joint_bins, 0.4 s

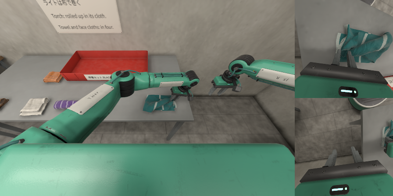R joints 109 72 -121 111 -89 76 -143, 503 -425 138, -1 1 -100, 0 100 1, 48. L joints 74 -18 -97 58 75 -96 80, 529 -191 33, -1 27 -96, -4 96 27, 21. Torso joints 646. Base. Head 0 55. Camera 127 -4 626, 57 0 -82, 0 -100 0

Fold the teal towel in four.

127 128 128 128 128 127 128 111 131 128 126 129 132 130 129 102 130 128 128 128 128 128
